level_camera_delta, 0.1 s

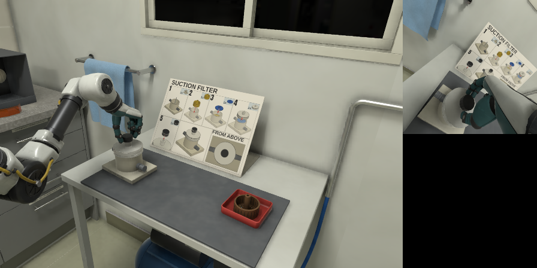R -235 425 872, 0 100 -1, 57 1 82, 39, tips 15 20 124, 24 74 125, 6 74 125, -10 40 63, -21 40 56. Base. Camera 568, 2 42 91, 100 -4 0

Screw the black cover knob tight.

R501500501501438500501t500500500i500500500m500501501r500500502l500500502 B500500500
